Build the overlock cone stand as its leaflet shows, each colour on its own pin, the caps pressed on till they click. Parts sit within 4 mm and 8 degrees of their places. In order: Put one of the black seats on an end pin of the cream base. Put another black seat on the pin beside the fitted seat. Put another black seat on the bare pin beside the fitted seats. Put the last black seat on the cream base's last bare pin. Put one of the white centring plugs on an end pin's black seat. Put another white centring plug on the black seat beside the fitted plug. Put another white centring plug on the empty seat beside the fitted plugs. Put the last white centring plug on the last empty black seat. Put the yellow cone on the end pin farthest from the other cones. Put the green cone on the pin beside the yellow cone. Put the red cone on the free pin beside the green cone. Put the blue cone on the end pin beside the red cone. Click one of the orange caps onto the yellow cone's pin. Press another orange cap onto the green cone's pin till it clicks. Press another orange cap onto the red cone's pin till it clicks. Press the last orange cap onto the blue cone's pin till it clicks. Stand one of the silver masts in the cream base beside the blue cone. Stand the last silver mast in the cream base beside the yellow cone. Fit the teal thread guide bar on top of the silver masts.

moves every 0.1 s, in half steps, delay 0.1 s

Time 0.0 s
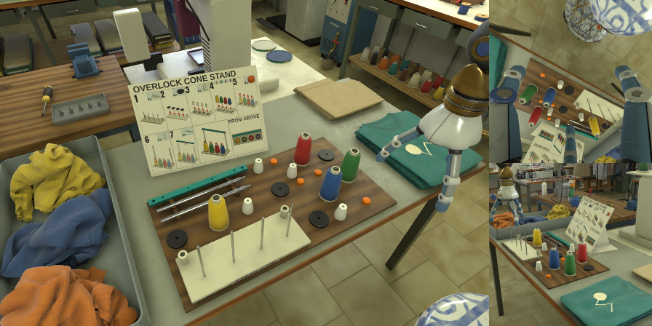C544 R589603353500600500411500454142t500418647i571541647m429541647e624522282

hold
B502503500
B508510500
B515519500
B522528501
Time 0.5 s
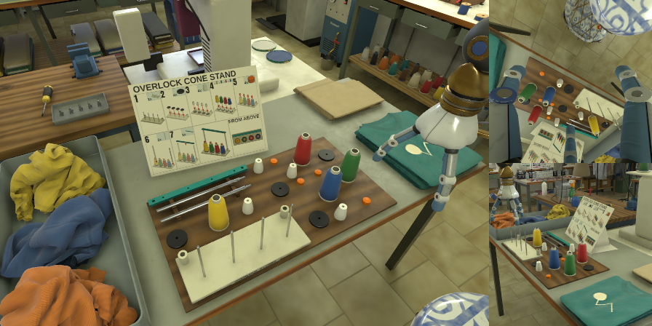C544 R586603354499600500411500454142t500418647i571541647m429541647e622522283

B528537501
B533544501
B537548501
B540551501
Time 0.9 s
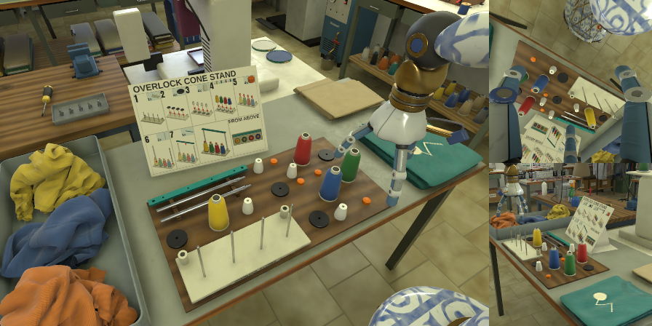C544 R565603357500600500411500454142t500418647i571541647m429541647e604522286

B541552500
B540552500
B537548501
B533543501
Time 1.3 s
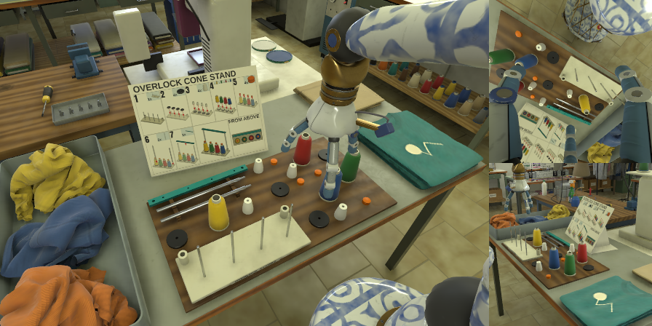C544 R538604362500600500411500454142t500418647i571541647m429541647e576522291

B528536501
B521528500
B514518500
B506508500
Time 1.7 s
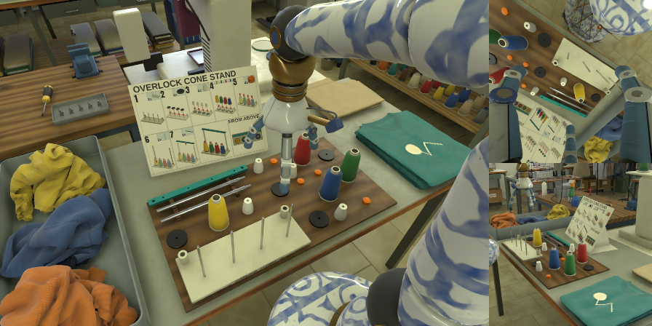C544 R520604365500600500411500454142t500418647i571541647m429541647e557522294

hold
hold
hold
hold
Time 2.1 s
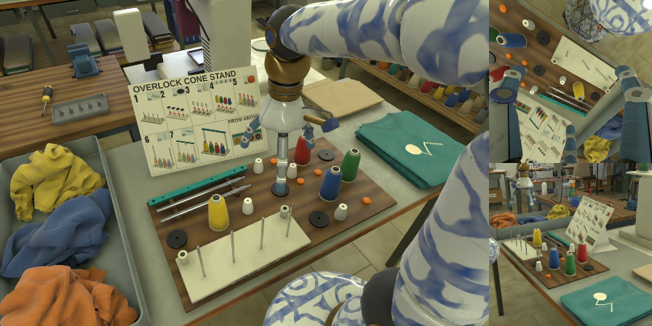C544 R519603365500600500411500454142t500418647i571541647m429541647e554522295

hold
R486494499t500502500i498499500m502499500
R470492498t500508500i493496500m507496500
R448520498500498500500t500512500i490494500m510494500
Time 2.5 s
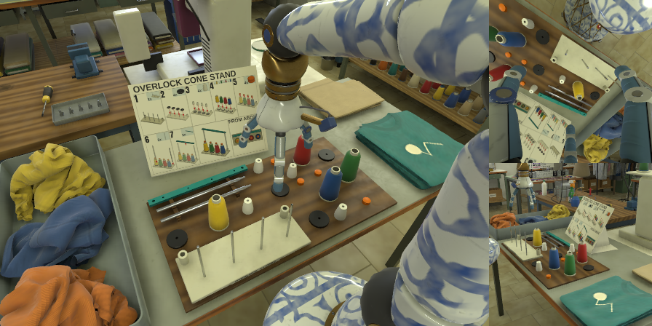C544 R517603365500600500411500454142t500420647i569540647m431540647e554522295

R430554498500496500500t500511500i491495500m509495500
R422572498t500508500i491495500m509495500
R422574498500498502500t500506500i491495500m509495500
R421572496500498502500t500505500i491495500m509495500
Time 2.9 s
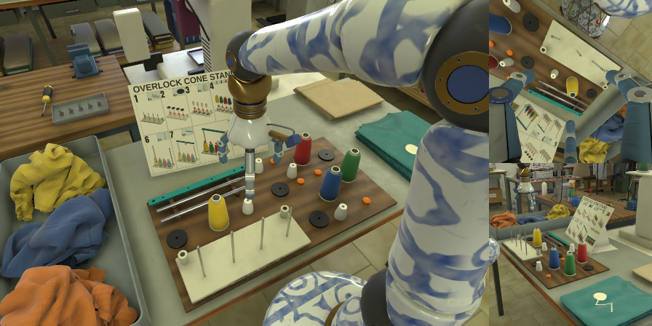C544 R502614365501600500412500452117t500433647i557533647m443533647e547523301

R421572496500498502500t500505500i491495500m509495500
R419574497500496502500t500507500i491495500m509495500
R420574499t500508500i491494500m509494500
R419572497502498502500t500508500i491494500m510494500
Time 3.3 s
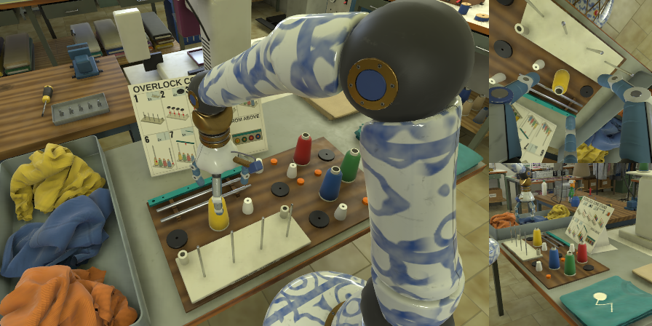C544 R485630364500600499413500450095t500441647i546527647m454527647e534527310

R419572497502498502500t500508500i496498500m504498500
R422572498502496502500t500508500i496498500m504498500
R422574498t500508500i496498500m503498500
R424574498500498502500t500504500
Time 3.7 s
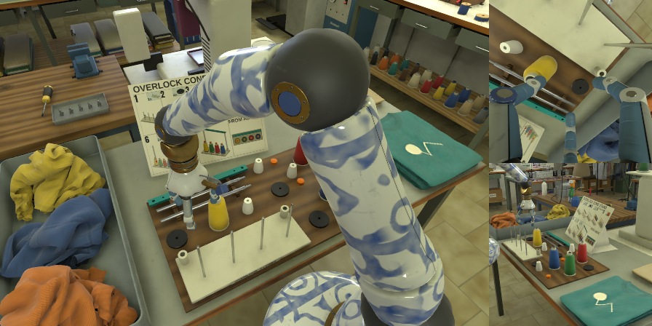C544 R468645363501600500414501449078t500451647i540523647m460523647e519535318

R430574498500498502500t500505500
R450572498t500503499i496498499m504498499
R472562500502498502500t500508499i491495498m510495498
R490536501t500501500i501500500m500501500
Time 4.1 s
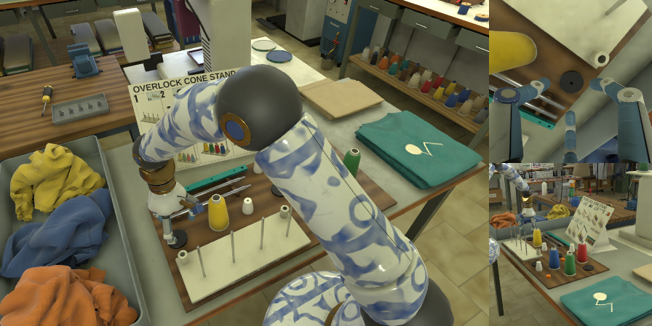C544 R456661362501600499415501448068t500457647i536521647m464521647e506546323

Rm497502500
R500500500500500502500
hold
R500502500m499500500e496500494
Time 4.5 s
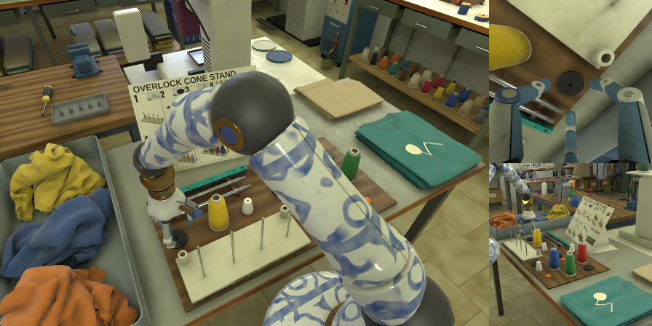C544 R455664363500600500415500447069t500457647i537521647m463522646e504549324

R500516500
R500532500
R500540500
R500540500
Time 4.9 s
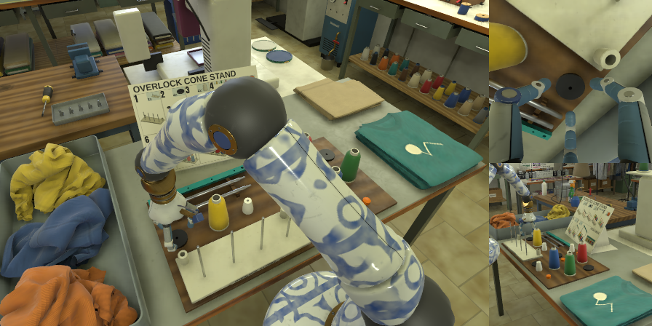C544 R455669363500600500415500447070t500457647i537521647m463521646e502551325

R502532500
R500522500
R502510500
hold
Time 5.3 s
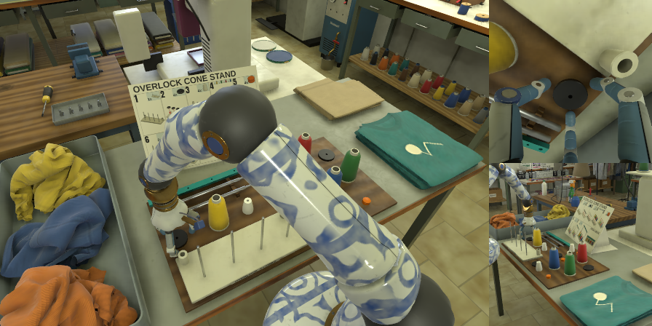C544 R455675362500600500415500447070t500457647i537521647m463521646e499554327

hold
R500500500
Rt500503500i497499500m502499501
Rt500509500i492496500m507496500
Rt500512500i489494500m510494500
Rt500513500i489494500m511494500
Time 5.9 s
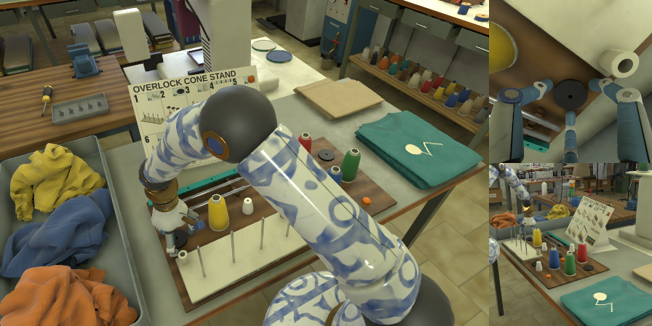C544 R455675363500600500415500447061t500463647i533519647m465520647e500554327

Rt500512500i489494500m511494500
Rt500502499i497498499m503498499
Rt500504497i493495496m507495497
Rt500505497i492495496m508495496
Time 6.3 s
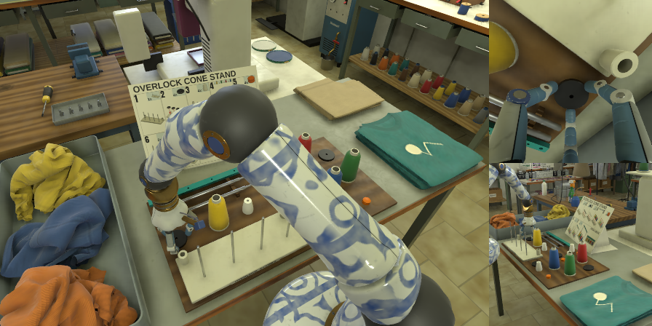C544 R455674363500600500415500447052t500468648i529517648m468518648e500554327

R500498500i493495497
R502476498500502500500i493496498
R504448496500504500500m507497498
R513424485500510500500
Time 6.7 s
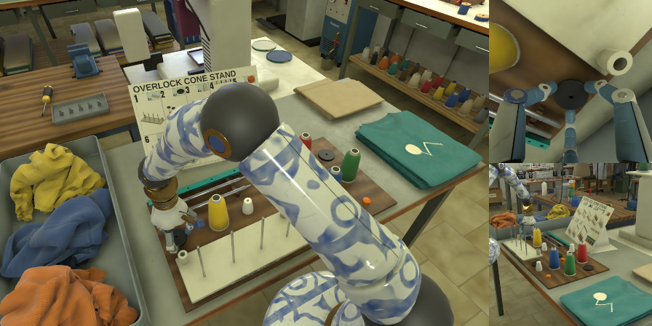C544 R455671362500600500415500448051t500468647i528516647m469517646e500553326

R520412474500516500500
R525408466500520500500
R529408461500524498500
R531408459498526498500
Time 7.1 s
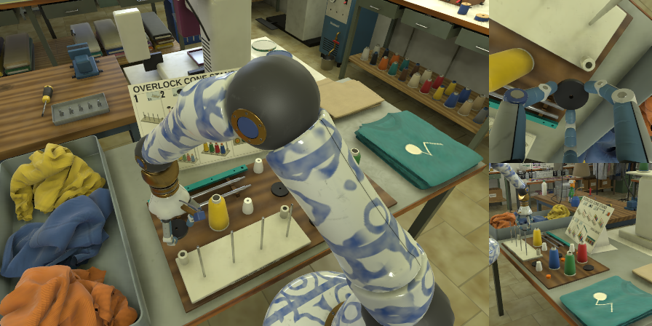C544 R459653357499600501409499459051t500468647i528516647m469518646e509542318

R532412455498528498500
R536420451500530498500
R540430447500532498500
R542450444498534498500
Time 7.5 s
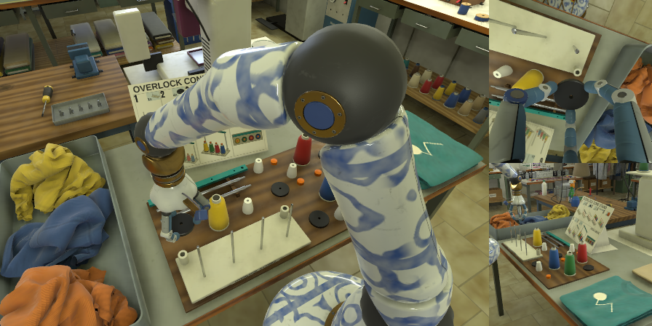C544 R467635347499600501402500479051t500468647i528516647m469518646e522530307

R540472447498534498500
R534494453498530498500
R527508464498522498500
R514510481498512498500
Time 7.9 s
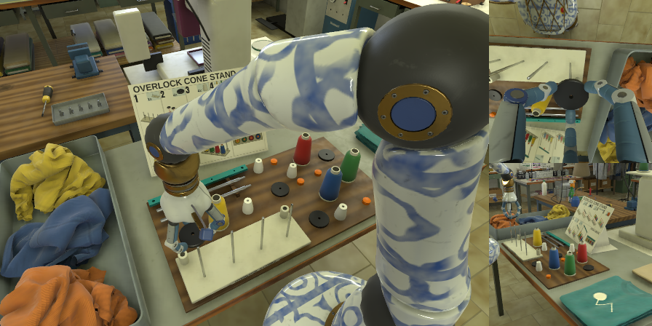C544 R475630336500600500400500502051t500468647i528516647m469518646e533525300

hold
hold
R500500500
R500502500
R502510498
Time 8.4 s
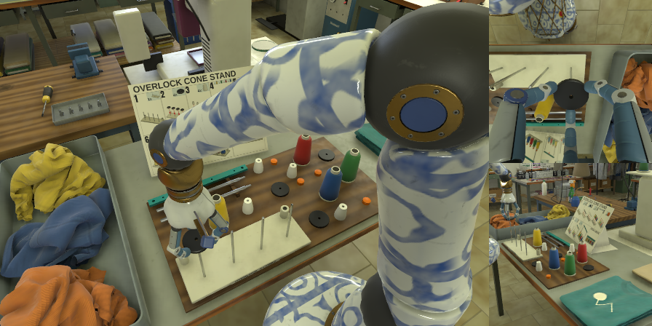C544 R476631335500600500400500506051t500468647i528516647m469518646e534525299

R502518498498500500500
R502522498
R500522500
R500526500
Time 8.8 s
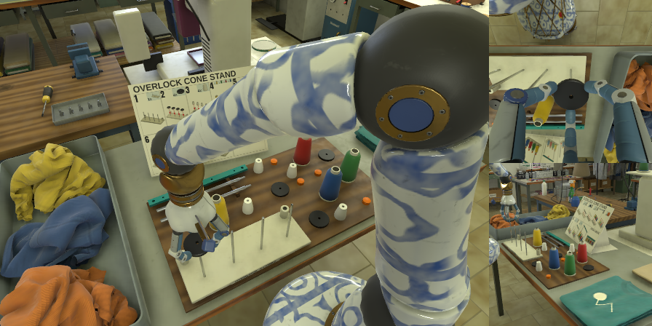C544 R477635335500600499400500506051t500468647i528516647m469518646e533525300

R500534500
R500558500
R502582500e449522516
R502588500e443526519
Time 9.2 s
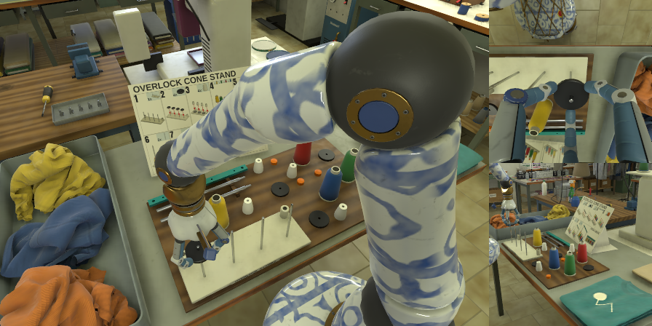C544 R476643334500600499400500506051t500468647i528516647m469518646e527527302

R500576498500500502500e449526520
R502556500
R502534500
R500514500
